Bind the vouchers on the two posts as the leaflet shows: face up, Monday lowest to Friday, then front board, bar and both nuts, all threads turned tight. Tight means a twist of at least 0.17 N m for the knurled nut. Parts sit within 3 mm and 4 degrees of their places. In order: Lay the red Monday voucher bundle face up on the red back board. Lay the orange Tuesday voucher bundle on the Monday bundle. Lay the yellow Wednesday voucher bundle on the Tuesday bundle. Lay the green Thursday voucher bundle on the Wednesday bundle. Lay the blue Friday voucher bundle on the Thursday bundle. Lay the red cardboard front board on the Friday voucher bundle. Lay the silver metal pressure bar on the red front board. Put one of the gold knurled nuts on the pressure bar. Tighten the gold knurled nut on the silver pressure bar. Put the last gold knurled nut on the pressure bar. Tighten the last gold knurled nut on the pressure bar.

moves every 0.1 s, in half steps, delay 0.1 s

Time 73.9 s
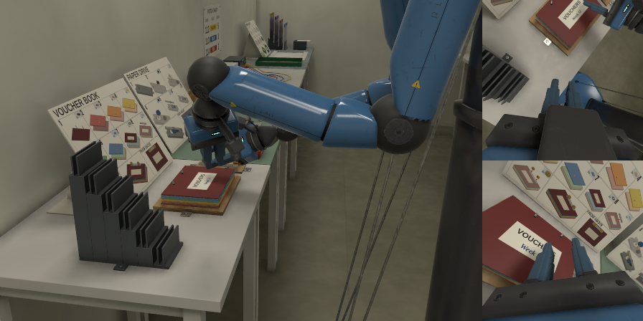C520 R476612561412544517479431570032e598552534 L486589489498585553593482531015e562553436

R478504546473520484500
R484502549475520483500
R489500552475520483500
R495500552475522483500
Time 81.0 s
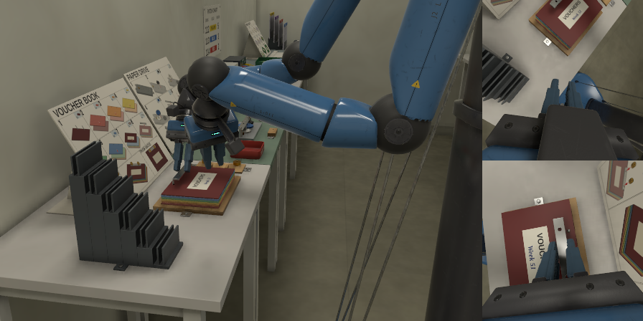C520 R460618553491587451402500518017e538545554 L485589489498585553593482531015e562553436

R484506507
R487510504
R491512503
R496512501
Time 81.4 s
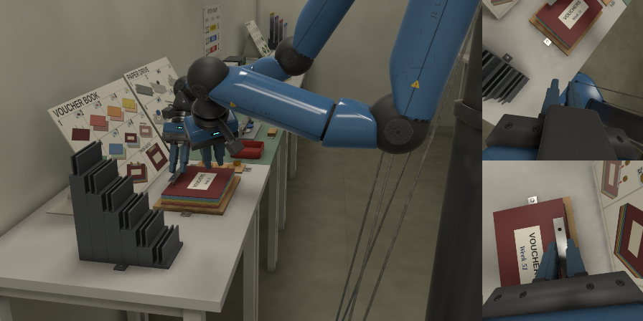C520 R457620554491586451402500518017e533543556 L485589489498585553593482531015e562553436

R499510501
R500508500
R501506499
hold
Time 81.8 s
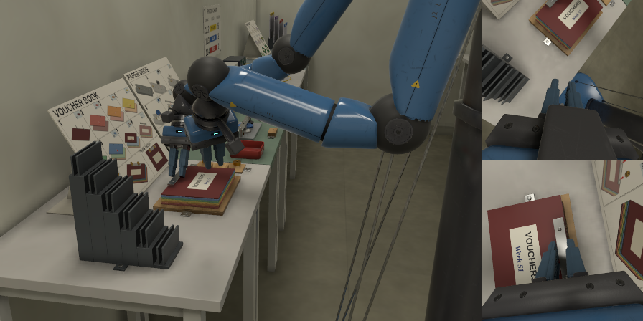C520 R457623554491587451402500518017e531542556 L485589489498585553593482531015e562553436

R500500500
hold
hold
R500500500500500500513
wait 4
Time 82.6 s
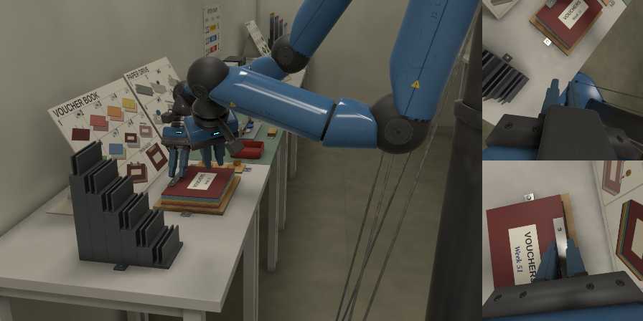C520 R457623554491587451402500518019e531541556 L485589489498585553593482531015e562553436

hold
R501498501
R501490501
R501482504503500500500
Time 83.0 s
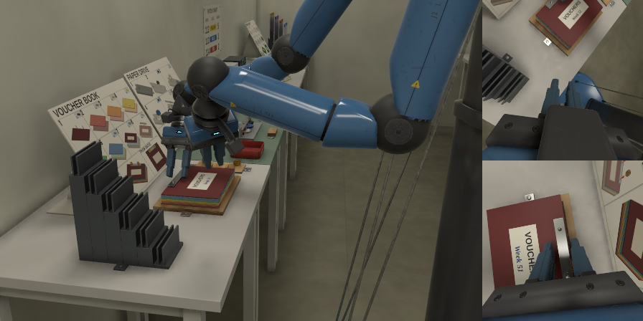C520 R457623554491587451402500518030e531541556 L485589489498585553593482531015e562553436

R505478517506500500500
R511478537510498499508
R516482565516498496500
R521492585523500495500
